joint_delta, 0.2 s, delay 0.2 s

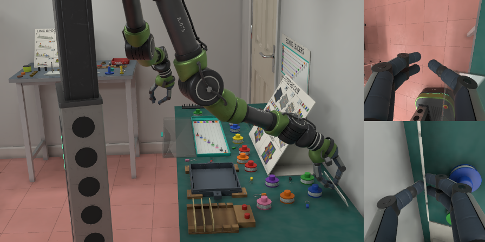R joints -5 12 54 -66 -19 -105, 634 -222 39, 33 -9 -94, -91 24 -34, 0, tips 0 -7 144, 12 8 146, -12 8 146. L joints 65 20 60 17 -67 84, 292 729 92, -28 37 -89, 87 -29 -40, 12, tips 0 15 145, 12 -14 147, -12 -14 147. Torso joints 814. Base. Camera -200 -1419 721, 26 91 -32, 96 -28 -3

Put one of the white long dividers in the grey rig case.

R399340794681333347500t500513493i500488495m500489495 L500500500500500500501t500501500i500500500m500500500 B500500500
